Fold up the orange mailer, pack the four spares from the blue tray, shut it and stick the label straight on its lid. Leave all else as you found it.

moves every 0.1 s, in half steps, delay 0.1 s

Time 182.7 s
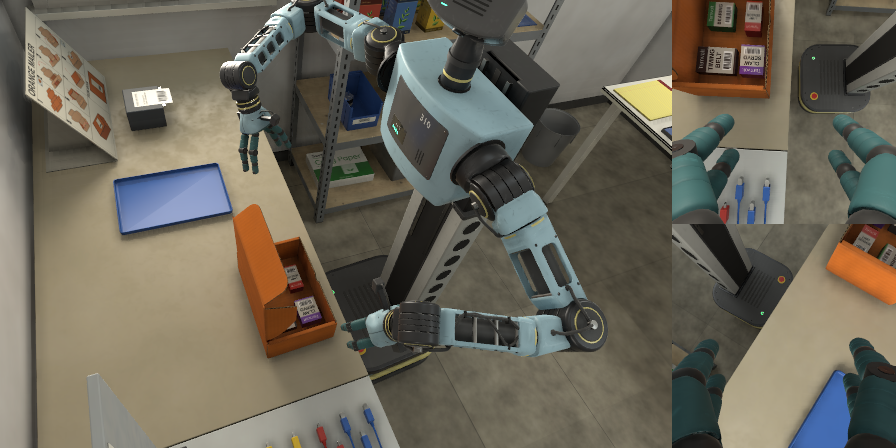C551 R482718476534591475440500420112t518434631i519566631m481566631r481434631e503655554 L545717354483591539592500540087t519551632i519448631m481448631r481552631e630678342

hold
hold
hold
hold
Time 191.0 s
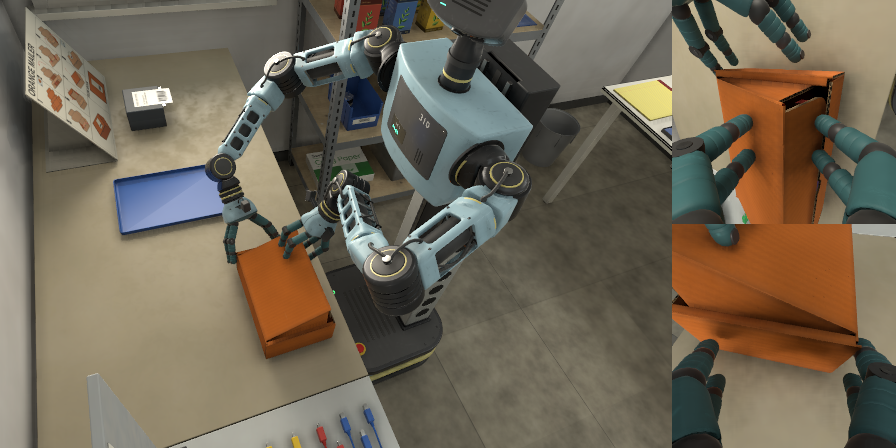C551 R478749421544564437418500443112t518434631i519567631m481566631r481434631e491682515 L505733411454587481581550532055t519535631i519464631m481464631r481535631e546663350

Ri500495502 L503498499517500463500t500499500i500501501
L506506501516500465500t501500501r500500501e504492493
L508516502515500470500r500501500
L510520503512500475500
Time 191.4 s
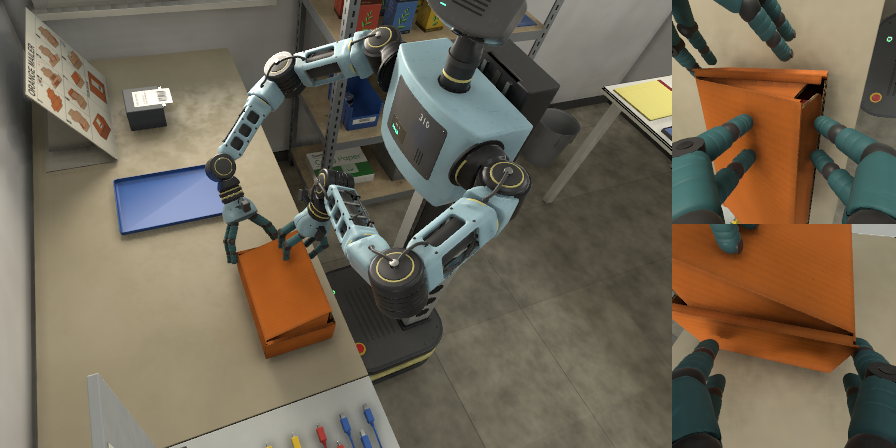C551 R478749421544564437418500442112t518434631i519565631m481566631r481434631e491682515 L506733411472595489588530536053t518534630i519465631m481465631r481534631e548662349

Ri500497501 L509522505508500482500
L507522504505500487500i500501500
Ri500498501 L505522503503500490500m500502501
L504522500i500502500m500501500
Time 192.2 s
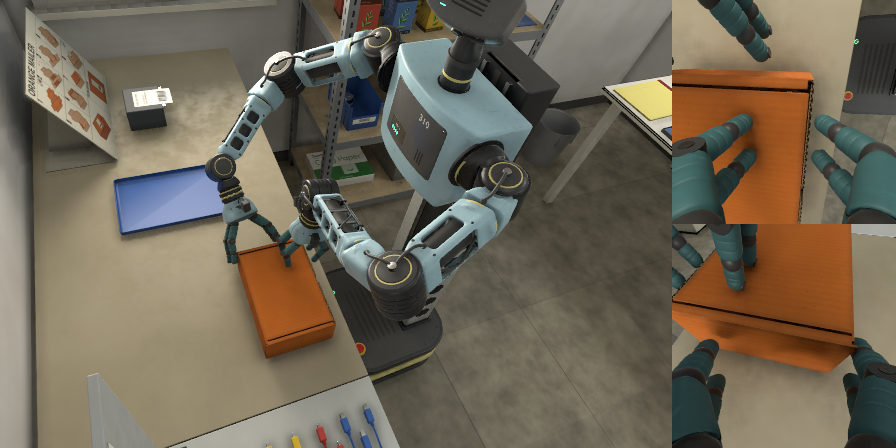C551 R478749421544564437418500442112t518434631i519564632m481566631r481434631e491682515 L507740412486599495592515537054t519534631i519464631m481466631r481535631e548664349

Ri500500501 Li500503500
hold
Li500503499
Ri500499500 Li500504499
Ri500499500 L503496499
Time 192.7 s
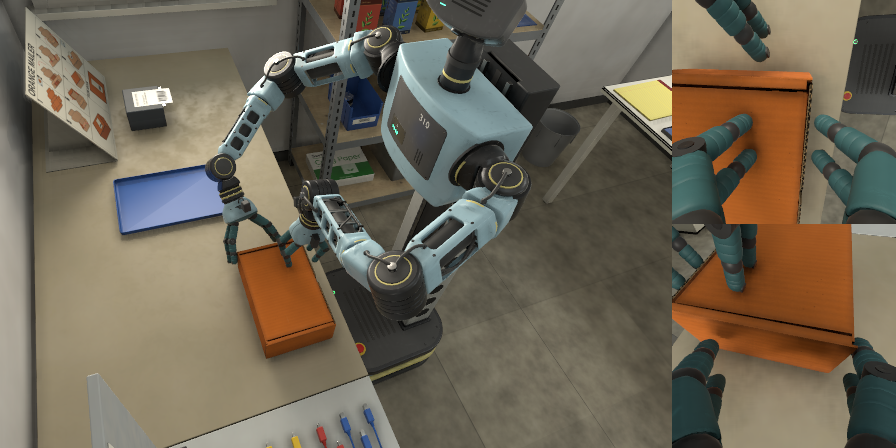C551 R478749421544564437418500442112t518434631i519566632m481566631r481434631e491682515 L508740412487599495592514537053t519534631i519465631m481466631r481535631e548664349

R495494501 L503476499
R485490505500502500500 L502450497t500494500i500507500m500506500r500494500
R479484508i500500499 L509426477t500488500i500512500m500512500r500488500
R475478511t500506500i500495499m500493500r500506500 L516414456t500488500i500512500m500512500r500488500
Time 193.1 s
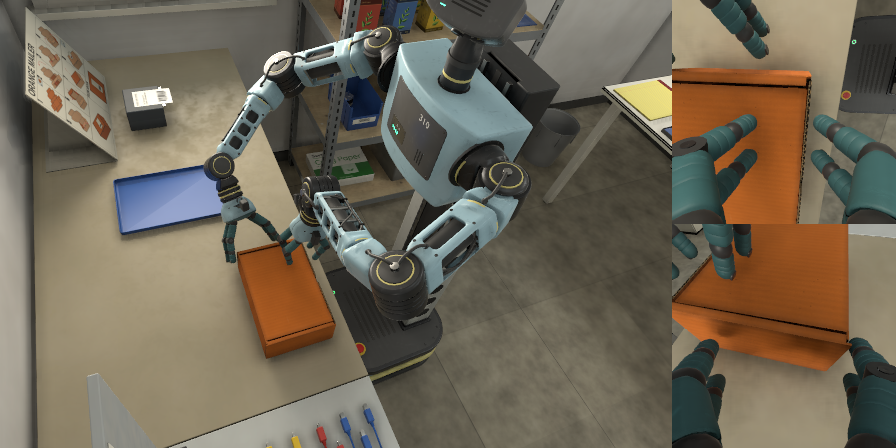C551 R477748421544564437418500443112t518434631i519565632m481566631r481434631e491682515 L508735412487599495592514537046t519532631i519470631m481468631r481533631e548663349

R466454519t500512500i500489499m500487500r500512500e489472510 L519414435t500488500i500511500m500512500r500488500
R454426527501502503500t500511500i500488500r500512500 L516426421501500498500t500488500i500511500m500512500r500488500
R446410538t500511500i500488500m500488500r500511500 L505448408501500494500t500494500i500504500m500510500r500489500e565464448
R449412544501504505500t500511500i500488500m500488500r500511500 L494468399502500492500t500494500i500504500m500505500r500495500e563470456
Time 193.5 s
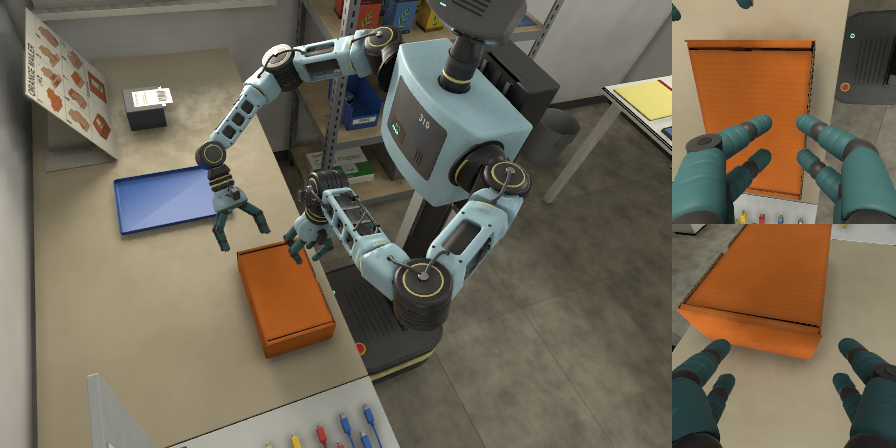C551 R471740425543564437417500444093t518446631i519555631m481554631r481445631e489678517 L510722402487599496592514537017t519516631i519483631m481482631r481519631e555656341

R461432547504508514500t500511500i500488500m500488500r500512500 L483486390502500489500t500499500i500501500r500498500e559484463
R474454545508516526500t500511500i500488500m500488500r500511500 L477500385503500488500t500495498i500506498m500505498r500495498e552496470
R485470545510520534500t500511500i500488500m500488500r500511500 L472504382504502489500t500499500i500503501m500502500r500498500e543500479
R492478546510524538500t500511500i500488500m500488500r500511500 L473508380504502489500t500496499i500504499m500505499r500495499e535500483
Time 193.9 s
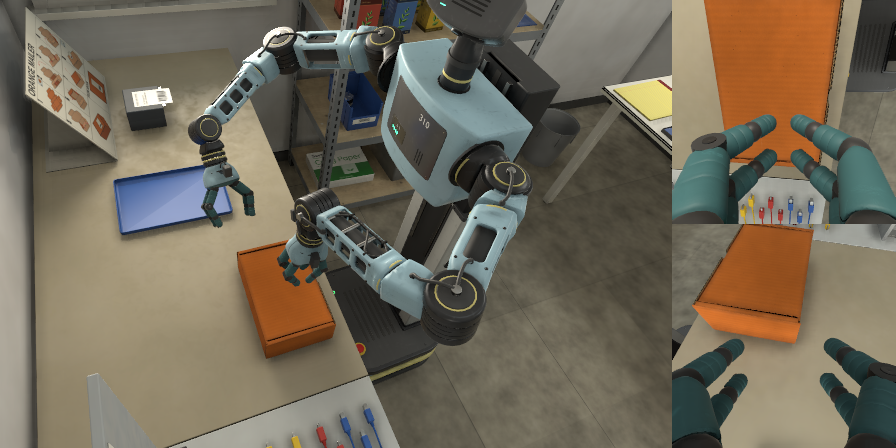C551 R464730432533570437414494449067t518459632i519542631m481541631r481457631e489670525 L507720384493600497593508537009t519512631i519487630m481487630r481513630e565653334

R495484548510524538500t500511500i500488500m500488500r500512500 L473508380503500490500t500494498i500507497m500509497r500491497e529498487
R497486549510524538500t500512500i500488500m500488500r500512500 L476508386503500490500t500501501i500499501m500499501r500501501
R497486549510524538500t500512500i500488500m500488500r500512500 L483506418t500503501i500498501m500497501
R495486548510524538500t500512500i500488500m500488500r500512500 Lr500505502
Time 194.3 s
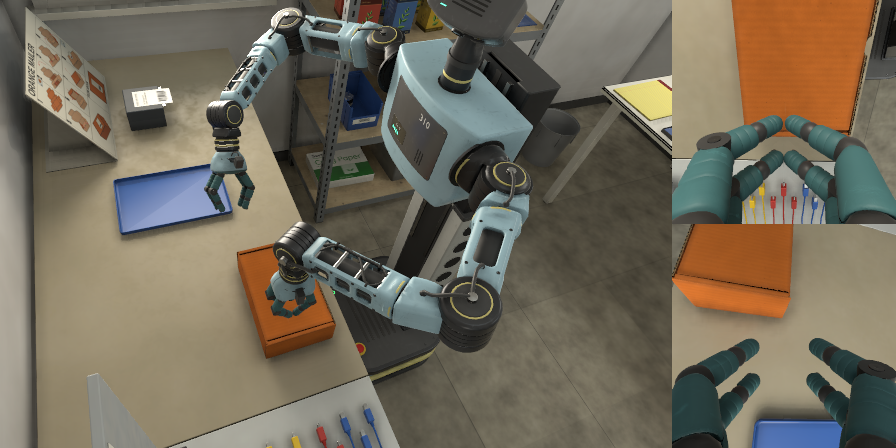C551 R462728440508578438411477460040t518472632i519528631m481528631r481470631e492663537 L503722365499600501593501537003t519510630i519490630m481491630r481509630e571653331

R497488549510524538500t500506500i500495500m500494500r500508500 Li500498501
R497488549510524538500t500505500i500495500m500495500r500506500
R497488549509524540500t500503499i500497499m500497499r500503499
R495488548509524540500t500507498i500491498m500492498r500508498
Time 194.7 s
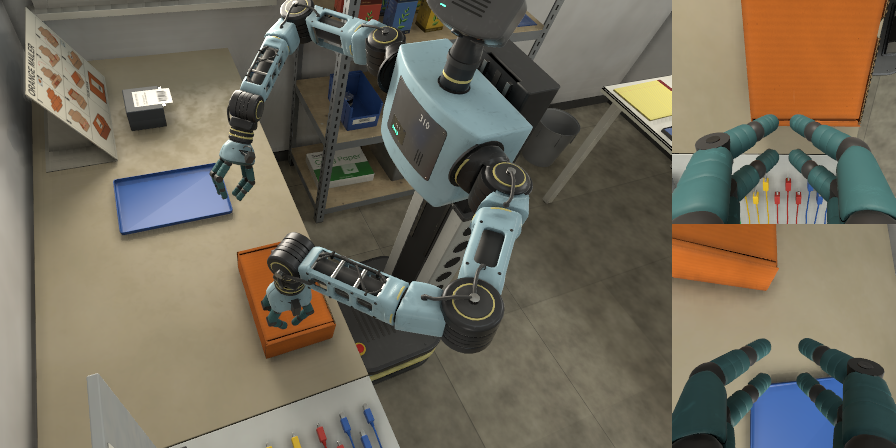C551 R460726449479581445414458471021t518482631i519519631m481519631r481480631e499659548 L502722361500600501593500537009t519513631i519487631m481487631r481513631e571653331

R495488548509524540500t500500499i500498500m500499500r500502500
R493488547512524539500t500499500
R493488547512524539500m500502501
R493488547511526541500
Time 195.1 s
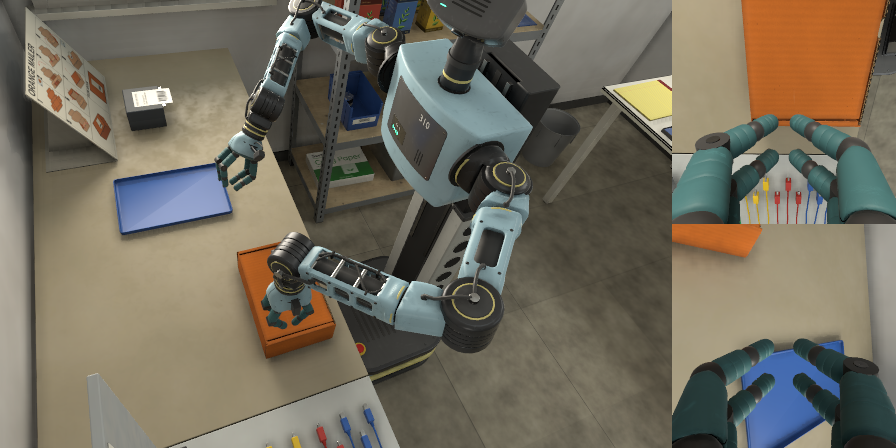C551 R459724456458577453421443478017t518483631i519516631m481517631r481483631e503659552 L502722361500600500593500537009t519513631i519487631m481487631r481513631e571653331

R492490549509526540500
R493490547509526540500
R493490547511524541500
R493490547511524541500
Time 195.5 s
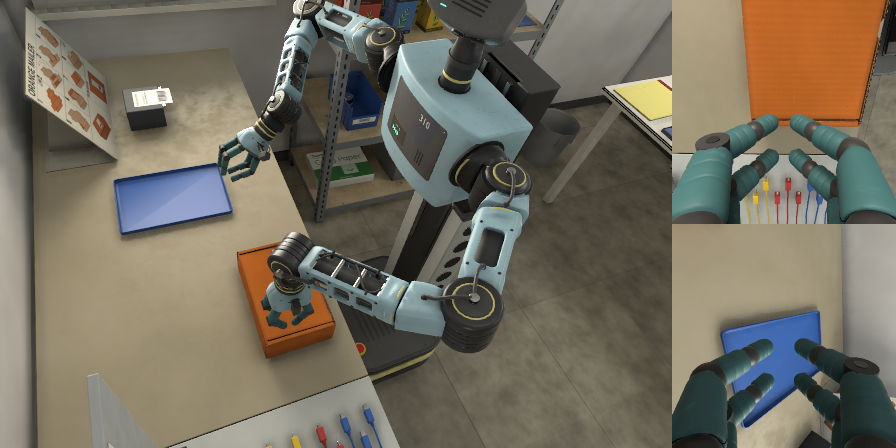C551 R457723465433566466434426486018t518483631i519517631m481517631r481483631e507660555 L502722361500600500593500537009t519513631i519487631m481487631r481513631e571653331

R493490547511524541500
R494490545510524538500
R497492533507518527500
R499494518504510516500
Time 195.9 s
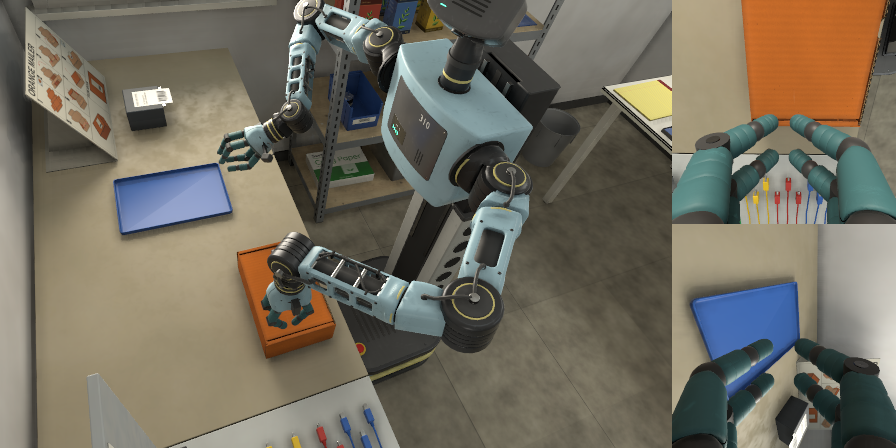C551 R455721473418552479449415489018t518483631i519517631m481517631r481483631e507663555 L502722361500600500593500537009t519513631i519487631m481487631r481513631e571653331

hold
hold
hold
hold
B500497501
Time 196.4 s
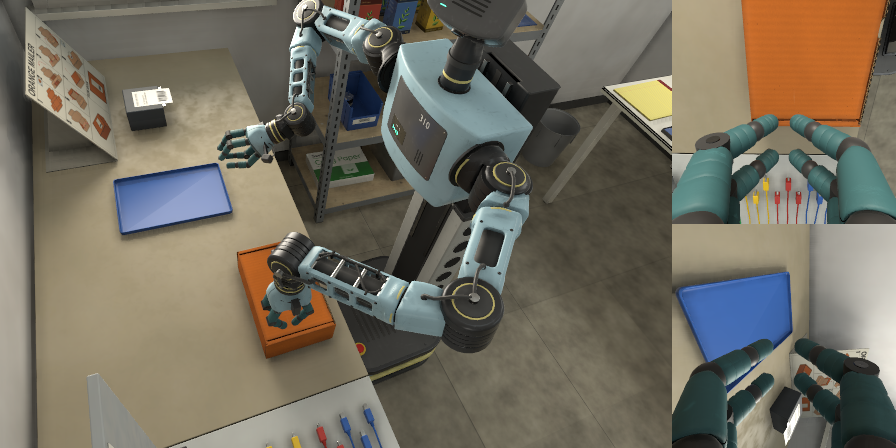C551 R455720474416550481451413489018t518483631i519517631m481517631r481483631e507663555 L502722361500600500593500537009t519513631i519487631m481487631r481513631e571653331

B499489504
B498477508
L499496506 B497465511
B497455514
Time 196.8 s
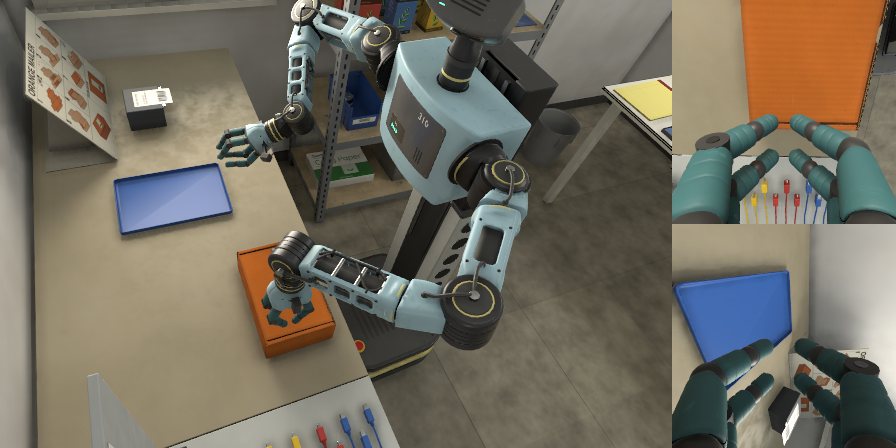C551 R454720475416550480452413488018t518483631i519517631m481517631r481483631e504663558 L502722364499600501593500538009t519513631i519487631m481487631r481513631e571653335

B496447517
B496441520
B496438521
B496438521
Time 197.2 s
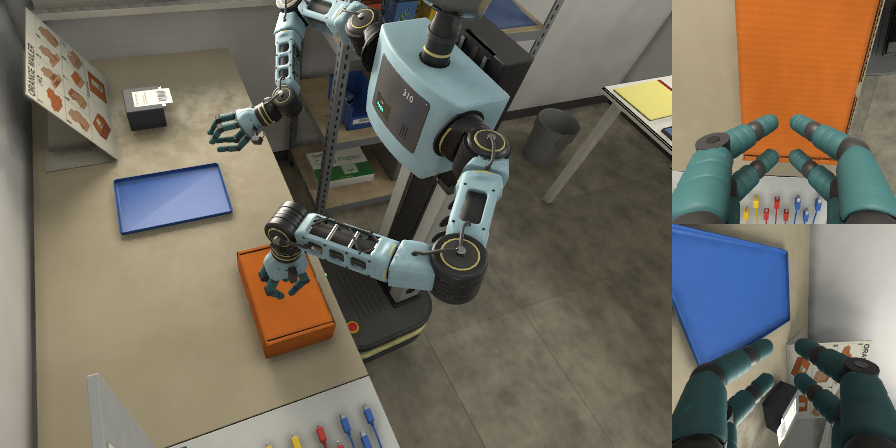C551 R444720492417550475452413486018t518483631i519517631m481517631r481483631e488663579 L498722383500600500590500543009t519513631i519487631m481487631r481513631e569653361

B496441520
B496445518
B497452515
B498462513
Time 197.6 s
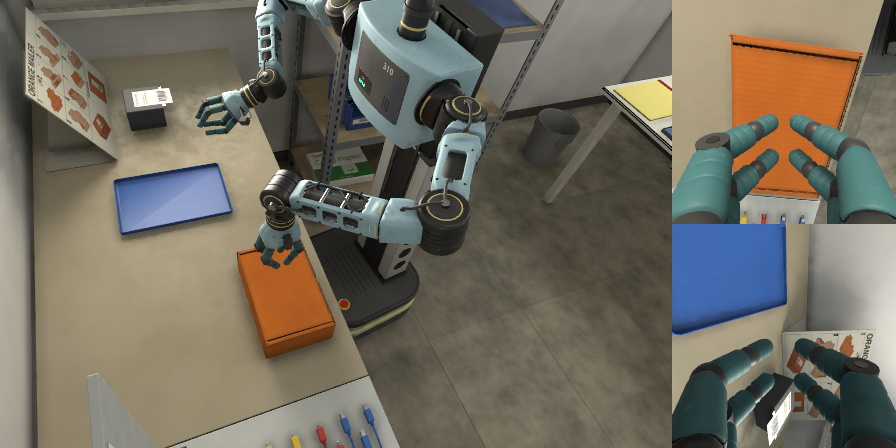C551 R434721506419550471453413483018t518483631i519517631m481517631r481483631e476663592 L494722400500600500588500547009t519513631i519487631m481487631r481513631e567653378

B498474509
B498486505
hold
L506500497500500500500
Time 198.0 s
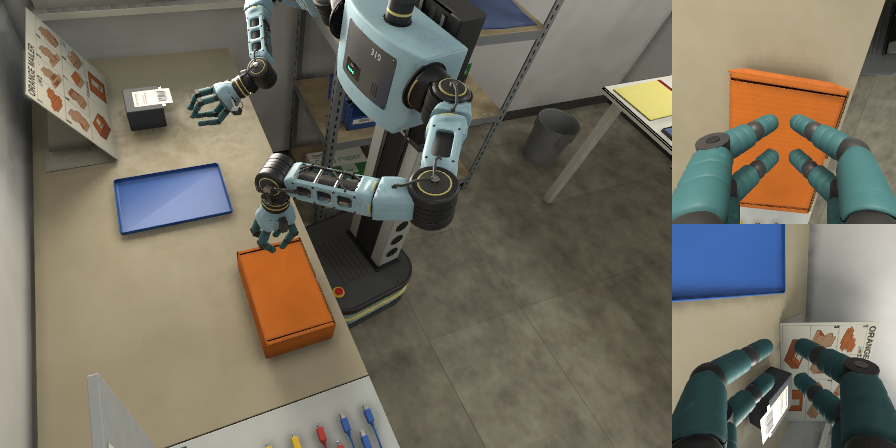C551 R429721513419550468453413482018t518483631i519517631m481517631r481483631e468663600 L491722409500600500587500550009t519513631i519487631m481487631r481513631e565653389

hold
hold
hold
R501500503
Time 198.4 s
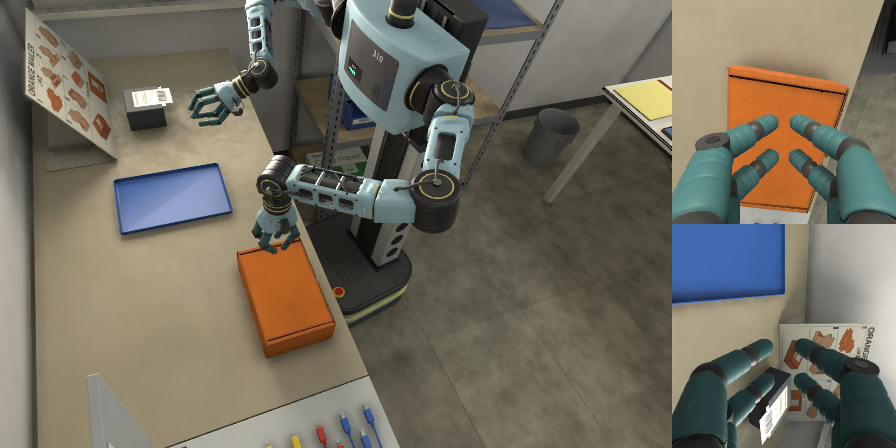C551 R429720512419550469453413482018t518483631i519517631m481517631r481483631e469663600 L492722408500600500587500550009t519513631i519487631m481487631r481513631e565653389

hold
hold
hold
Re505510503
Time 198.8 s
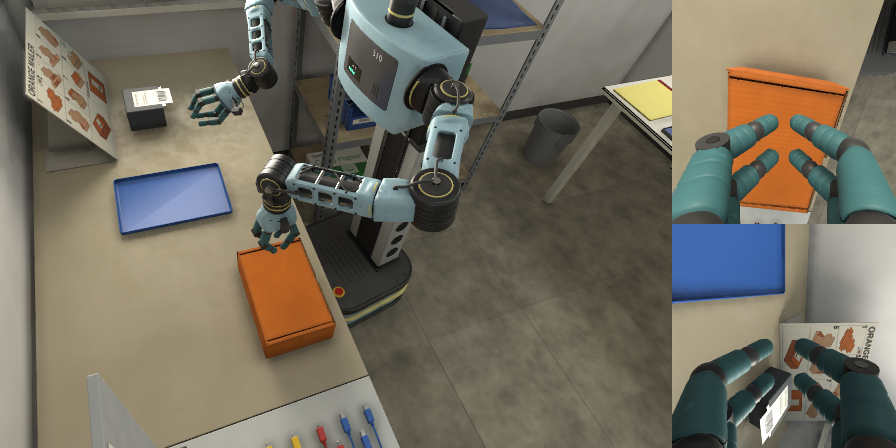C551 R429720513419550468453413482018t518483631i519517631m481517631r481483631e469663600 L492722408500600500587500550009t519513631i519487631m481487631r481513631e565653389

Re512520507
Re517526510
Re521530512
Re522532510
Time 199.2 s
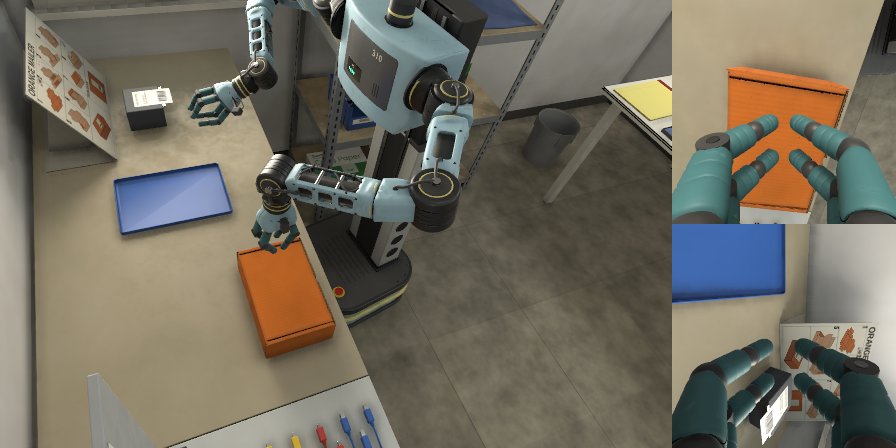C551 R429721513419550468453414482018t518483631i519517631m481517631r481483631e470665601 L492722408500600500587500550009t519513631i519487631m481487631r481513631e565653389

Re523534511
Re526536511
Re529538510
R502498501e533542510
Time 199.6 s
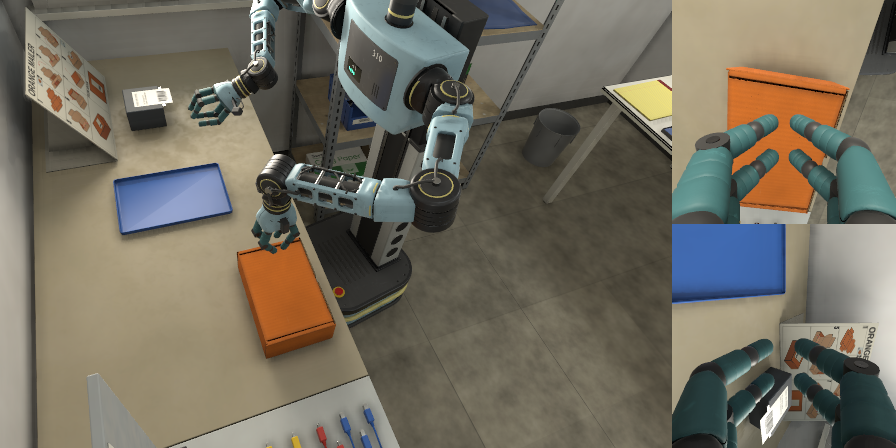C551 R429721512420550468453414482018t518483631i519517631m481517631r481483631e474671603 L492722408500600500587500550009t519513631i519487631m481487631r481513631e565653389

Re539548509
Re546556508
Re555564504
Re555562502
